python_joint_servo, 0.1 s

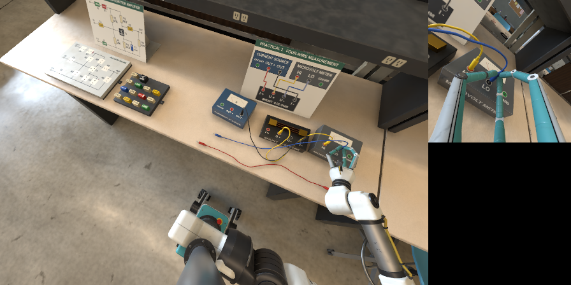R joints 126 89 -114 127 -149 44 -34, 666 -382 113, 95 -4 -30, 2 -98 19, 4, tips 0 -12 199, 4 4 197, -7 4 198. Torso joints 233. Base. Camera 157 17 849, 32 18 -93, 48 -88 -1
arm.servo_j([2.198, 1.546, -1.984, 2.212, -2.607, 0.776, -0.602])
arm.gripper.move(0.004)
arm.move_thumb(0.000, -0.012, 0.199)
arm.move_index(0.004, 0.004, 0.197)
arm.move_middle(-0.007, 0.004, 0.198)
torso.move(0.233)
base.move(0.000, 0.000, 0.000)

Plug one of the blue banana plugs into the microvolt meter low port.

arm.servo_j([2.194, 1.544, -1.987, 2.210, -2.609, 0.775, -0.598])
arm.gripper.move(0.013)
arm.move_thumb(0.000, 0.010, 0.190)
arm.move_index(-0.006, -0.014, 0.189)
arm.move_middle(0.004, -0.013, 0.191)
